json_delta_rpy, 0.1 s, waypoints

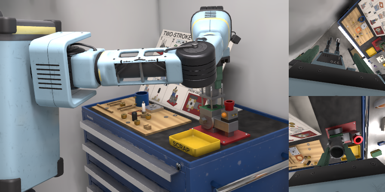R 366 -546 164, 0 0 -100, -56 -83 0, 42. L 360 -10 478, 0 0 -100, 0 -100 0, 110. Base. Camera -997 -889 558, 88 37 -29, 37 -93 -6

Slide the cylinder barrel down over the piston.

{"right": {"position": {"x": 0.8, "y": -0.5, "z": 0.1}, "rotation": {"roll": -0.2, "pitch": -0.6, "yaw": 0.1}, "grip": 0.27}, "left": {"position": {"x": 0.1, "y": 0.2, "z": -0.1}, "rotation": {"roll": -0.1, "pitch": 0.2, "yaw": 0.0}}, "base": {"forward": -0.5, "left": -0.5, "turn_left": 0.0}}
